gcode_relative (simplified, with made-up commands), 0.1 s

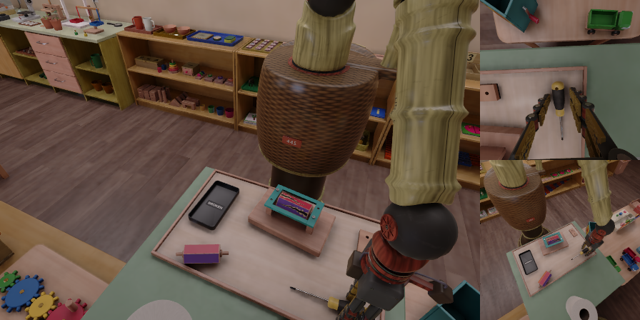R 561 267 741, 0 -4 -100, 100 6 0, 44. Camera 853 170 1312, -67 -36 -65, -47 88 0

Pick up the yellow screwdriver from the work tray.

G91 G1 X0.0 Y0.0 Z0.0 A0.0 B0.0 C0.0 S43.5
